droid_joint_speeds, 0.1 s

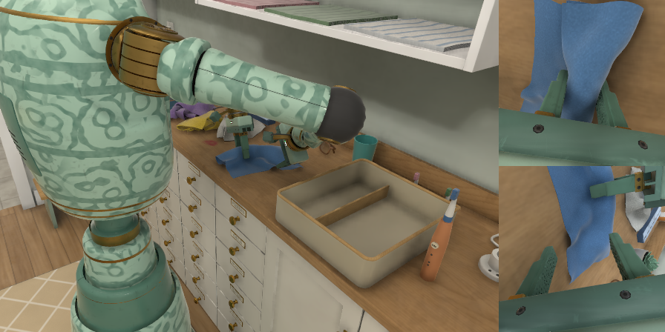R joints 80 49 -109 101 -69 27 -154, 454 -106 87, 13 73 -67, 11 66 74, 65. L joints 76 26 -104 88 104 -58 64, 436 38 23, -7 -39 -92, 17 90 -40, 33. Torso joints 386. Base. Camera -200 -851 600, 52 70 -49, 81 -58 3

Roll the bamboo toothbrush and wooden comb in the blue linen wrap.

[0.00, 0.00, -0.01, 0.00, -0.01, 0.00, 0.01, 0.41, -0.28, 0.24, 0.31, -0.07, 0.39, 0.20, -0.76, 0.74, 0.000, 0.000, 0.000, 0.00]
